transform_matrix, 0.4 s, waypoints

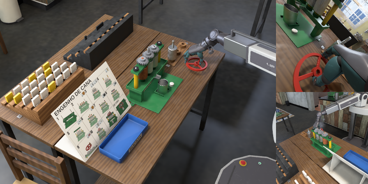R 671 -292 61, 0 1 -100, 97 23 0, 71, tips 15 4 123, 24 90 122, 6 90 123, -8 28 64, -17 31 57. Base. Camera 215 1208 1324, 35 -62 -70, -87 -49 0
matrix: -0.234 0.972 0.002 0.671 0.972 0.234 0.005 -0.292 0.005 0.003 -1.000 0.061; gripper: 0.071; thumb: 0.015 0.004 0.123; index: 0.024 0.090 0.122; middle: 0.006 0.090 0.123; ring: -0.008 0.028 0.064; little: -0.017 0.031 0.057
base: 0.000 0.000 0.000

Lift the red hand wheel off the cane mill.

matrix: -0.233 0.972 -0.003 0.662 0.972 0.233 -0.001 -0.303 0.000 -0.003 -1.000 0.026; gripper: 0.057; thumb: 0.017 0.039 0.116; index: 0.022 0.069 0.123; middle: 0.006 0.072 0.120; ring: -0.008 0.029 0.063; little: -0.016 0.031 0.057
